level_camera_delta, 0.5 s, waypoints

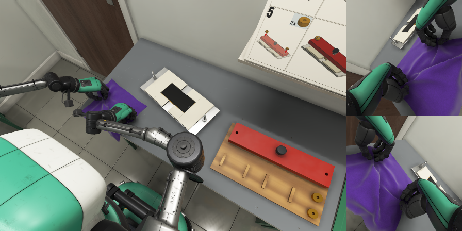R -287 770 373, 4 100 -1, 37 0 93, 5, tips 16 39 121, 21 58 123, 4 61 124, -13 61 122, -28 62 109. L -410 769 489, -1 100 4, -89 1 -45, 6, tips 16 -40 121, 21 -60 124, 5 -61 124, -12 -60 122, -27 -62 109. Base. Camera 783, -9 89 44, 100 10 0

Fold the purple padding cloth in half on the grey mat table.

R501501501500500500497t500499502i500498501m500497500r500495500l500495500 L501503501500500501497t499502502i500504501m500503500r500505500l500505500 B500500500
